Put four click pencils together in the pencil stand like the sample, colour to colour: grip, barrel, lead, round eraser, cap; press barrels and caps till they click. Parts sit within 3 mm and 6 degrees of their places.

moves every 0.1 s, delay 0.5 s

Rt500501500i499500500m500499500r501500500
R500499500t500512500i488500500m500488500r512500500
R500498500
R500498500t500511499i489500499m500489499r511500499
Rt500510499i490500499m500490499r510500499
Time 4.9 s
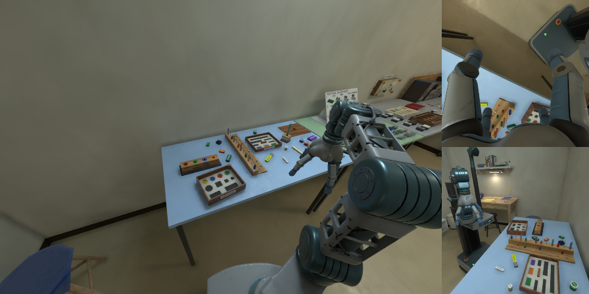C537 R600614361500600500400500493160t500407658i593500658m500593658r407500658e576552293

Rt500511500i489500500m500489500r511500500
Rt500513500i488500500m500488500r512500500
Rt500513500i488500500m500488500r512500500
Rt500512500i488500500m500488500r512500500
Rt500512500i488500500m500488500r512500500
R500499500t500512500i488500500m500488500r512500500
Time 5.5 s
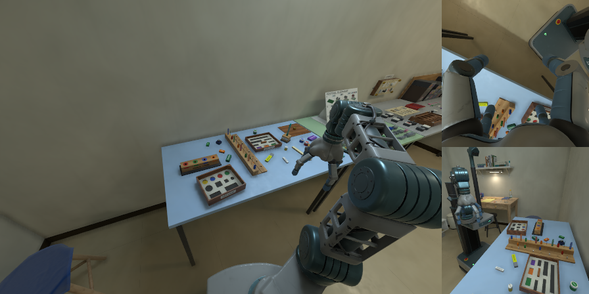C537 R600613361500600500400500493135t500423657i578500657m500578657r422500657e576552293

R500495500t500512500i488500500m500488500r512500500e500495500
R500488500t500512500i488500500m500488500r512500500e500488500
R500481500t500512500i488500500m500488500r512500500e500481500
R500476500t500512500i488500500m500488500r512500500e500478500
R500473500t500512500i488500500m500488500r512500500e500478500
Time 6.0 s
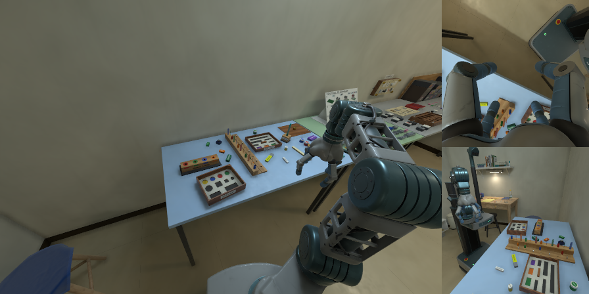C537 R600613361500600500400500493099t500443657i560500658m500560658r440500658e576552293

R500475500t500512500i487500500m500487500r513500500e500479500
R500478500t500512500i487500500m500487500r513500500e500479500
R500480500t500511500i487500500m500487500r513500500e500479500
R500479500t500505500i488500500m500488500r512500500e500479500
R500480500t500504500i494500500m500494500r506500500e500479500
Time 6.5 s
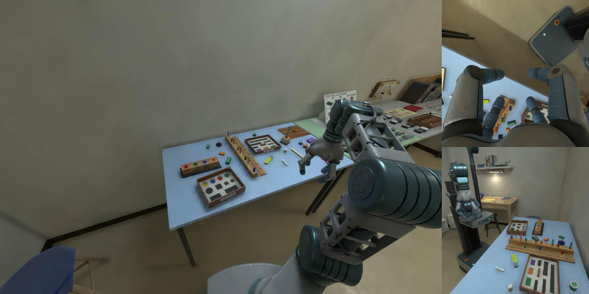C537 R600612361500600500400500493063t500461657i543500658m500543658r457500658e576551293

R500480500i498500499m500498499r502500499e500479500
R500479500t500506498i494500497m500494497r506500497e500479500
R500479500t500501500i498500500m500498500r502500500e500479500
R500483500t500499500e500479500
R500490500e500483500
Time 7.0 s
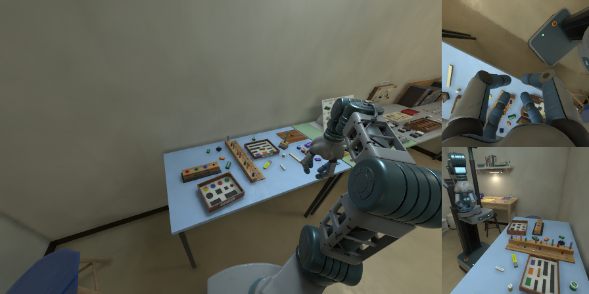C537 R600611361500600500400500493030t500476658i525500658m500525658r475500658e576551294

hold
hold
hold
hold
hold
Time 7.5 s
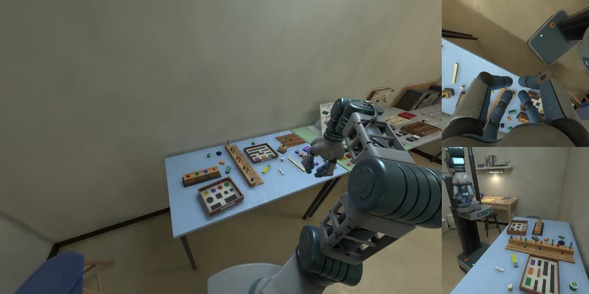C537 R600612361500600500400500493025t500478657i522500657m500522657r478500657e576551293

B500500499
B501500494
B503500487
B505500480
B506500473
B507500466
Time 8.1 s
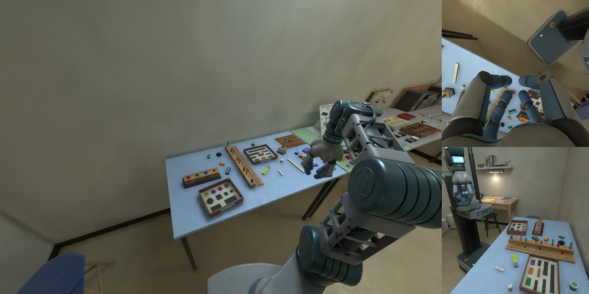C537 R600613361500600500400500493026t500477657i522500658m500522658r478500658e576552293

B508500460
R501500500 B510500454
B512499449
B513499443
B513499439
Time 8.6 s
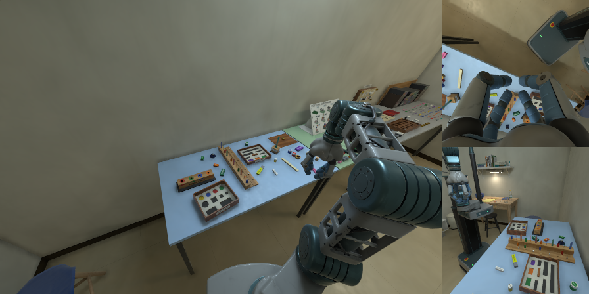C537 R600613361500600500400500493026t500477657i522500658m500522658r478500658e576552294

B514499435
B515499431
R501500500 B516499427
B517499423
B518499420
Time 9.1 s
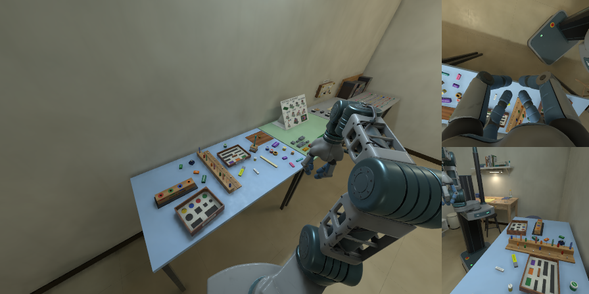C537 R600613361500600500400500493026t500477657i522500658m500522658r478500658e576552293

B518498418
B518498417
B519498417
B519498417
B518498417
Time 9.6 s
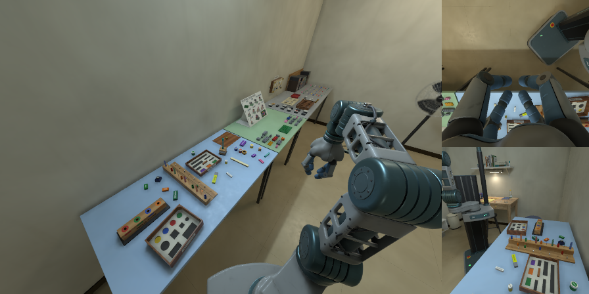C537 R601613361500600500400500493026t500477657i522500658m500522658r478500658e576552293

B518498418
B518498420
B517498422
B517498425
B516498428
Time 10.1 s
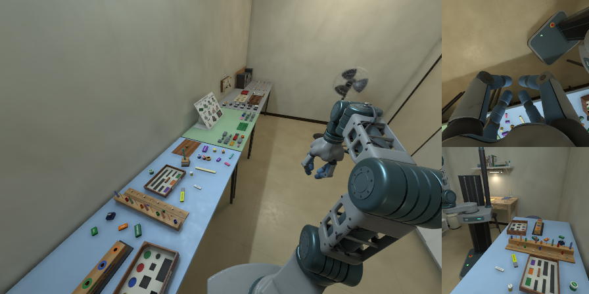C537 R601613361500600500400500493026t500477657i522500658m500522658r478500658e576552293

B515499432
B514499436
B513499439
B512499443
B511499449
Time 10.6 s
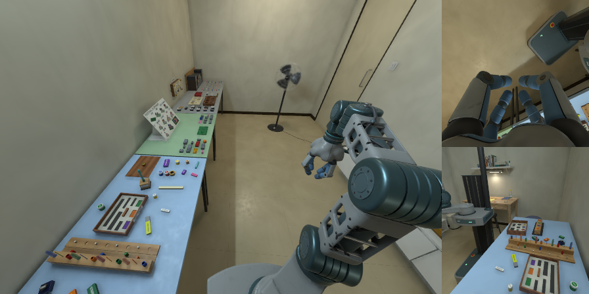C537 R601613361500600500400500493026t500477657i522500658m500522658r478500658e576552293

R499500500 B510499455
B509499461
B507499467
B505499474
B504499481
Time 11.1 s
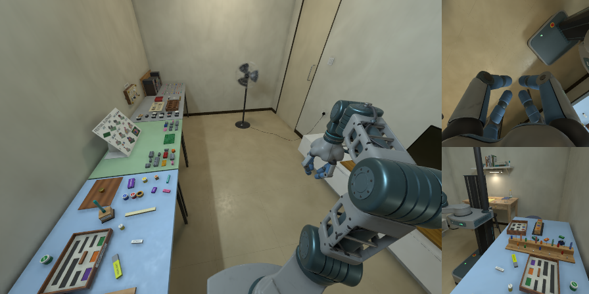C537 R601613361500600500400500493026t500477657i522500658m500522658r478500658e576552293

R499499500 B503499487
hold
B500499500
B501499507
B502499513
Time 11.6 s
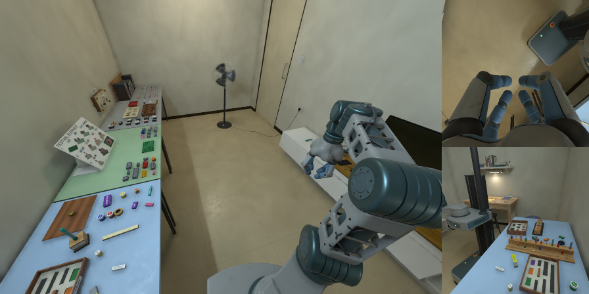C537 R600613361500600500400500493026t500477657i522500658m500522658r478500658e576552294

B504499521
R499500500 B505499527
B506499533
B507499539
B508500544
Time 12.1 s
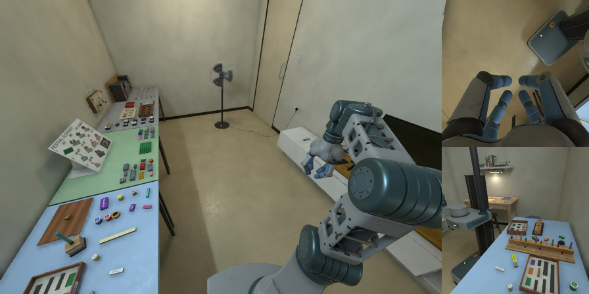C537 R600613361500600500400500493026t500477657i522500658m500522658r478500658e576552293

R499500501 B509500550
B510500555
B511500560
B512500565
B513500570
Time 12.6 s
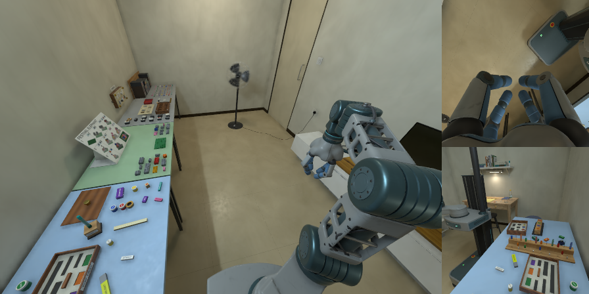C537 R600613361500600500400500493026t500477657i522500658m500522658r478500658e576552293

B513500575
B514501579
R499500500 B515501582
B516501584
B516501587
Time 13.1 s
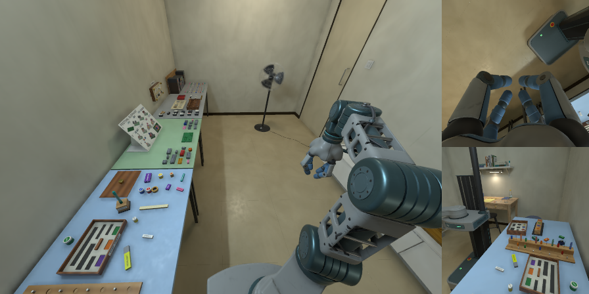C537 R600613361500600500400500493026t500477657i522500658m500522658r478500658e576552294

B516501589
B516501591
B517501591
B517501592
B517501592
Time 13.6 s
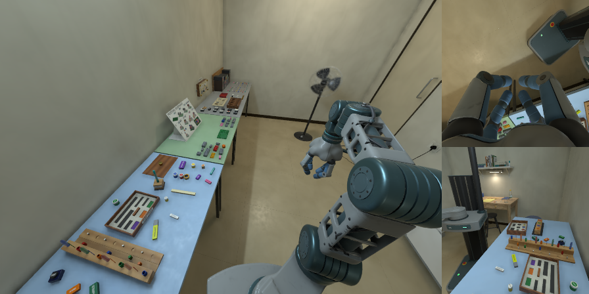C537 R600613362500600500400500493026t500477657i522500658m500522658r478500658e576552294

B517502592
B516502591
B516502589
B516502586
B516502583
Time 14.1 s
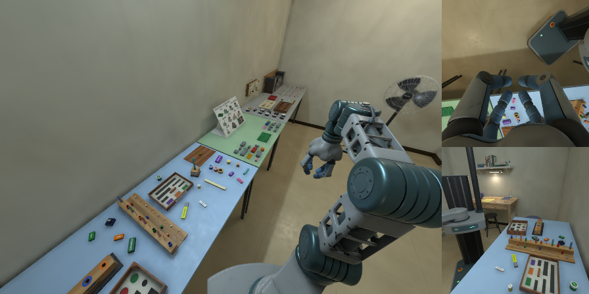C537 R600613362500600500400500493026t500477657i522500658m500522658r478500658e576552294

B515501581
B515501577
B514501574
B513501570
B512501566
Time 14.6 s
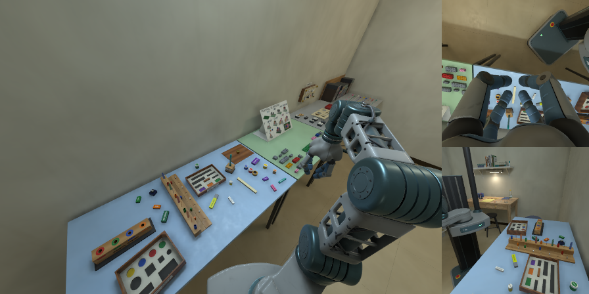C537 R600613361500600500400500493026t500477657i522500658m500522658r478500658e576552293

B511501561
R501500500 B511501556
B510501550
B509501545
B507501539
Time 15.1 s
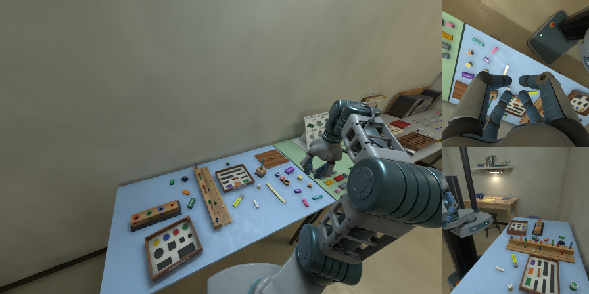C537 R600613362500600500400500493026t500477657i522500658m500522658r478500658e576552294

R500500499 B506501533
B505501527
B505501521
B504501515
R501500500 B502501509
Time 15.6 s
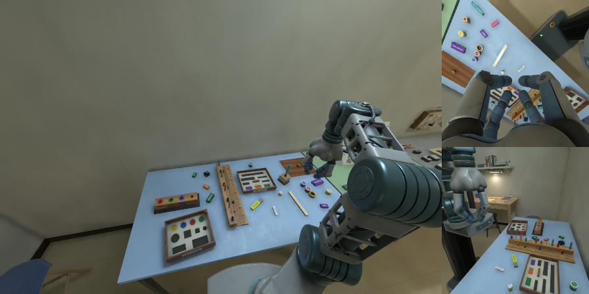C537 R600613362500600500400500493026t500477657i522500658m500522658r478500658e576552294

hold
R501499499
hold
hold
hold
